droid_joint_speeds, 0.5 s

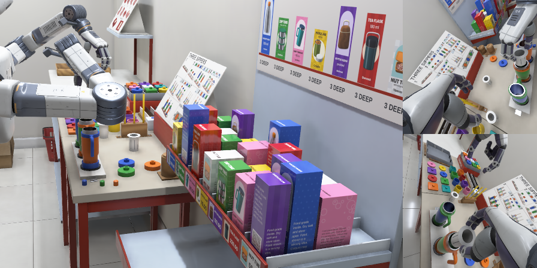R joints 86 12 -66 123 67 -92 55, 373 93 1080, 1 0 -100, 64 76 1, 44, tips 14 16 125, 24 76 125, 6 74 125, -10 41 61, -22 40 55. L joints 100 80 -65 116 108 -83 1, 434 309 1163, 0 0 -100, -76 65 0, 58, tips 15 -10 125, 24 -83 125, 6 -83 126, -10 -40 66, -21 -39 60. Torso joints 670. Base. Camera 228 -1577 1471, 32 90 -29, 95 -32 5

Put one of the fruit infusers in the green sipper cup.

[-0.07, 0.02, -0.07, 0.04, -0.09, 0.04, 0.01, 0.70, 0.000, 0.000, 0.000, 0.000, 0.000, 0.000, 0.000, 0.000, 0.000, 0.000, 0.000, 0.000, 0.000, 0.000, 0.000, 0.00, 0.00, 0.00, 0.00, 0.00, 0.00, 0.00, 0.40, 0.000, 0.000, 0.000, 0.000, 0.000, 0.000, 0.000, 0.000, 0.000, 0.000, 0.000, 0.000, 0.000, 0.000, 0.000, 0.000, 0.000, 0.000, 0.000]
